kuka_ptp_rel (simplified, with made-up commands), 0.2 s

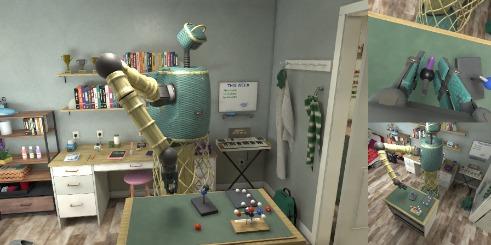R joints 126 44 10 118 134 44 48, 497 -336 132, -38 22 -90, 45 89 3, 28. Torso joints 813. Camera 1571 -811 769, -86 44 -25, 46 89 -1

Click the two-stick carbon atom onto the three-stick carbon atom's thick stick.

PTP_REL {A1 2.71, A2 -5.35, A3 1.23, A4 3.87, A5 -2.44, A6 -3.72, A7 4.04}
GRIP(0.0)
